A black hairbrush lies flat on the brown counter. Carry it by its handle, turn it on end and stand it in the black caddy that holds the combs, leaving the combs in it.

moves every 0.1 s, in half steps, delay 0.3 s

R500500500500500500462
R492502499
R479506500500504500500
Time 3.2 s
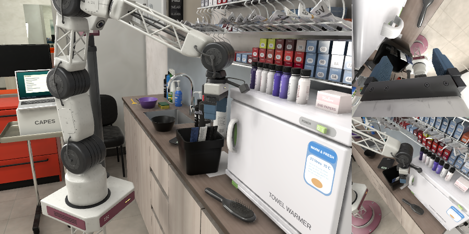C517 R534571485500600500452500412094e402471552

R459520493500508500500
R441540485501514502500
R441560472501518502500
R452574460503520500500
R463586452501520502500
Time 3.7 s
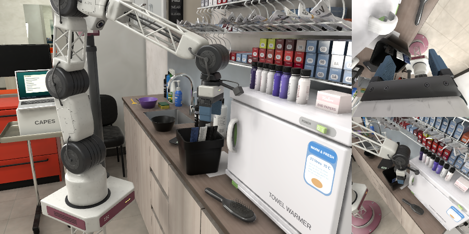C517 R526575484500600500447500415064e398471554

R473588452501520502500
R480588451501520502500
R483590451501522502500
R491592457500522500500
R499596466497520500500
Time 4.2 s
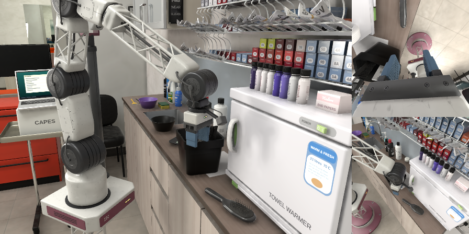C517 R517597472499600503433501426056e404473549

R513594481497518500500
R527590497497516500500
R532572506496512498500
R528548510496508498500
R515524508
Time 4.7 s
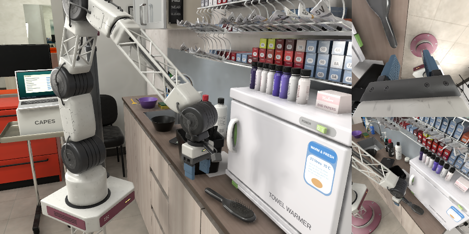C517 R519621465499600502421501439056e419477538

R505508503500502500500
hold
hold
R503500500
R517504498502500499500
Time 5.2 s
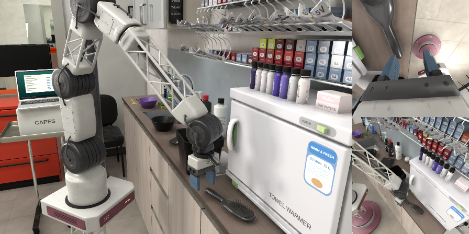C517 R523628466500600500418500442056e424479535

R533508498504498499500
R545520503506498500500
R546530510
R529540517500500500500
R507540517496500498500
R498534513496502498500
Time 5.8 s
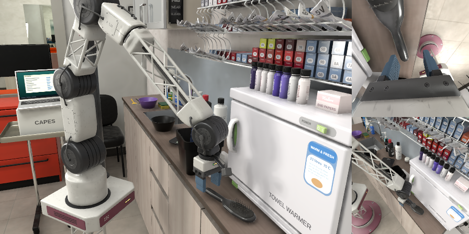C517 R530631467500600503419502442056e431481531

R497522505497502500500
R498510501497500500500
hold
hold
R500500500500500500460
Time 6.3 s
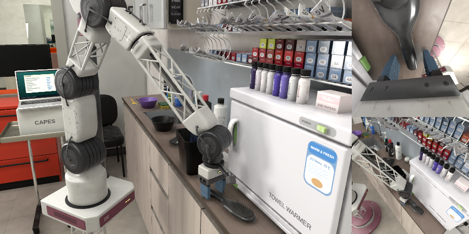C517 R532639470500600500418500442056e434483531

R500500500500500500460
R500500500500500500460
R500500500500500500460
R500500500500500500461
hold
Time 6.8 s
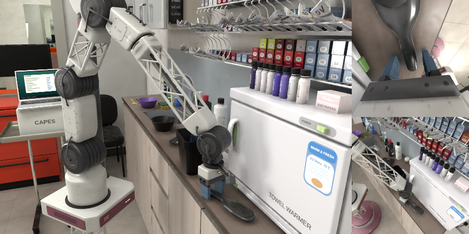C517 R532639470500600500418500442039e434483531

R500498500
R500488497503502500500
R502474496507506499500
R502452493513510497500
R503436492516512497500
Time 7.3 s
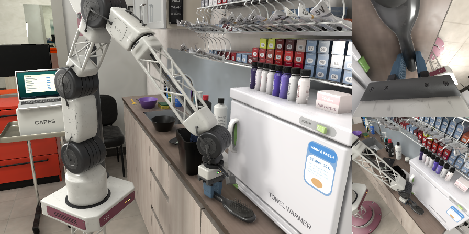C517 R532638470500600501418501443026e434482531

R505438493514512495500
R503452495511510498500
R503474497507506499500
hold
R500500500
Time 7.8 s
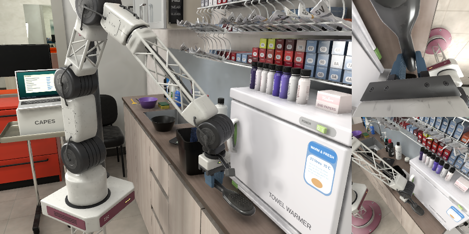C517 R533626468503599511413509451026e429480532

hold
R500500500499500498500
hold
hold
R500490500504504499500
R503476500507508496500
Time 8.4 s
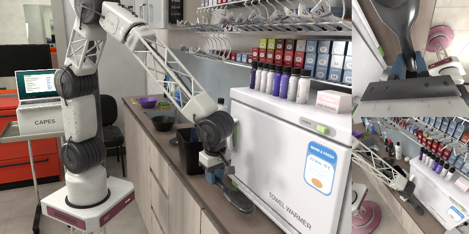C517 R533624468504599513413510452026e428480532

R504454505513514494500
R504436510520520493500
R503424521523526490500
R502422533525528489500
R500420543525526489500
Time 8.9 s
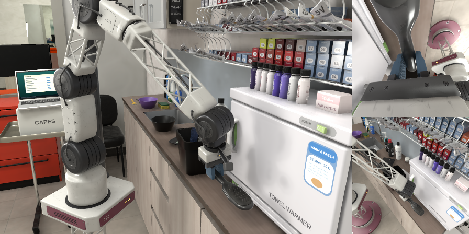C517 R533615469509597522409517462026e424478534

R498420549525526489500
R496418556522526489500
R498420561522526489500
R499420562523526490500
R498420561525526489500
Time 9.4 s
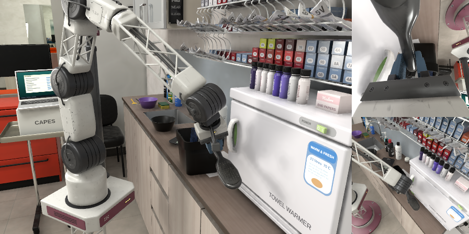C517 R533594481525589538405531491026e411474543

R496420562523526487500
R497420564522526489500
R500420564522524489500
R500422564523524487500
R500420564523526487500
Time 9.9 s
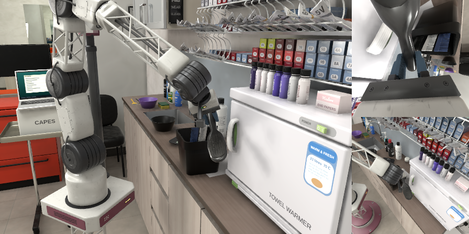C517 R532575495542578547409539518026e397472554

R499420565522526489500
R499424565522524489500
R500430567523524487500
R500442567525526489500
R502456562525528489500
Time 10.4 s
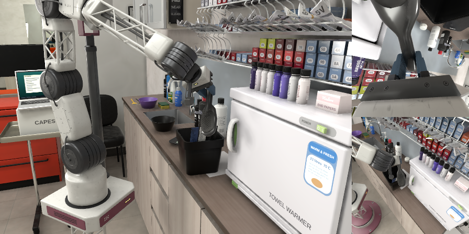C517 R532552514562561550422540548026e375473568

R502484551523528487500
R503514543525526489500
R502546530525526489500
R506568519525526489500
R505584512523526490500
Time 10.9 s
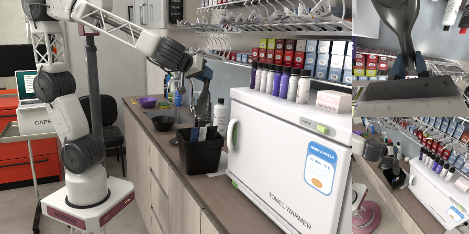C517 R532544528577545545439534571026e361475573

R507594508525526492500
R507596502523524493500
R510596499520522493500e541502474
R513590497519520494500
R516586497517518495500
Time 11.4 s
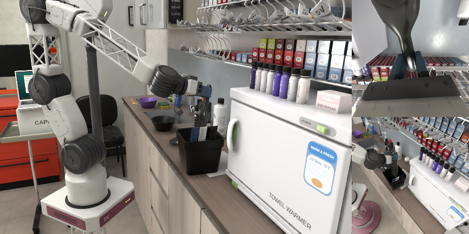C517 R534566532590528532462518591026e362478569

R523578499516516494500
R527568500513516494500
R524552500510512496500
R520534501506508498500
R514520501504504499500
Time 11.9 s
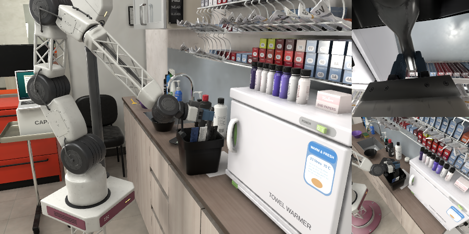C517 R539588532596519521478506597026e377480562

R508512501
hold
hold
hold
R500502500500500500530
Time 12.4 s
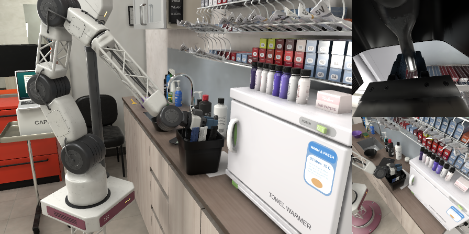C517 R542593532597517518481502598026e383481560

hold
hold
hold
hold
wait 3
R496496498
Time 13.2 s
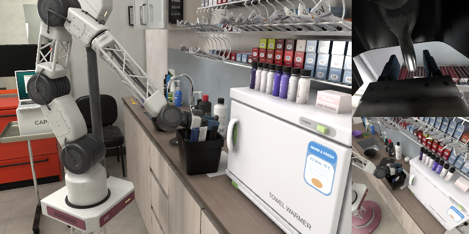C517 R542594532597517518481502598056e383481560

R489492496
R475484496
R459476493
R444466491
R433462490
R428458488
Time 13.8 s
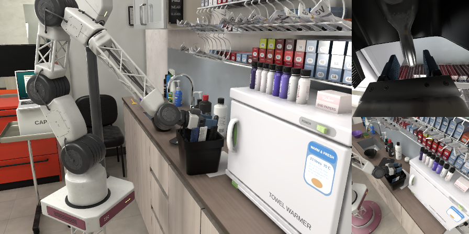C517 R537590531597517518481502598056e377481562

R428460488
R440466489
R458474495
R477486499
R490494498
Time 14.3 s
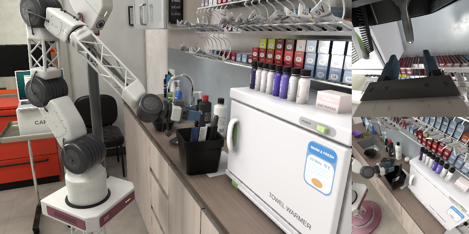C517 R521581528597517518481502598056e359482572

R499500498
hold
hold
hold
hold
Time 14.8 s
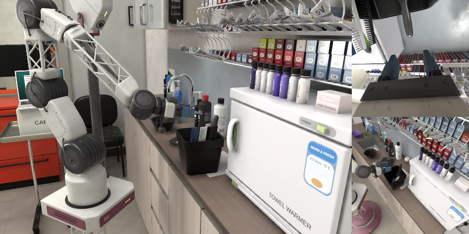C517 R517579527597517518481502598056e352483577

hold
hold
hold
hold
hold
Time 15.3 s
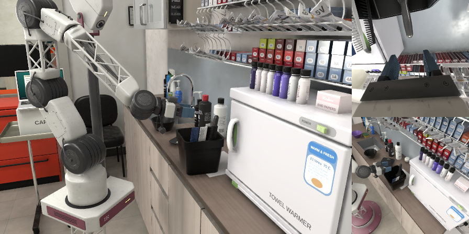C517 R517579527597517518481502598056e352483577

hold
hold
hold
hold
hold
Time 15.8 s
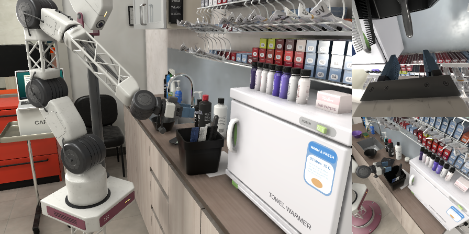C517 R517579527597517518481502598056e352483577

done
